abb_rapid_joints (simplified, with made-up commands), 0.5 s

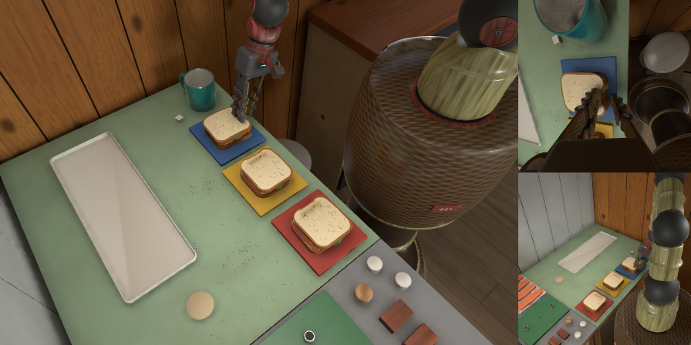R joints 115 13 46 103 55 17 -23, -107 -457 63, 16 -23 -96, -55 79 -28, 26. Torso joints 298. Base. Camera 616 -441 759, -59 2 -80, 4 100 0
MoveAbsJ [114.6,12.5,45.7,103.4,55.3,16.8,-22.9], v10, fine, tool0;
g_MoveTo 26.0;
Set_torso [297.9];
Set_base [0.0,0.0,0.0];

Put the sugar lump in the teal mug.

MoveAbsJ [116.4,10.8,36.4,110.9,45.8,19.0,-12.8], v150, fine, tool0;
g_MoveTo 33.0;
Set_base [0.0,-0.2,0.0];
